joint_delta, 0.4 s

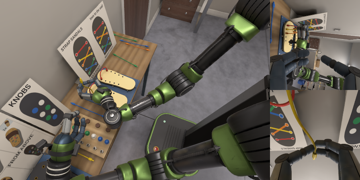R joints -51 31 60 -90 -97 2, 656 122 1007, 99 -12 3, 11 99 3, 0, tips 0 -9 130, 12 8 131, -12 9 131. L joints 35 18 96 123 -97 120, 531 274 1112, 25 -94 -23, 5 -23 97, 27, tips 0 23 129, 12 -21 130, -12 -22 130. Torso joints 598. Base. Camera 304 363 1586, 16 -46 -87, -93 -37 3

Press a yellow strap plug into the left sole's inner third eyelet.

R502512515681431812499t500507496i500494497m500494497 L500500500500500500501t500501500i500500500m500500500 B500500500
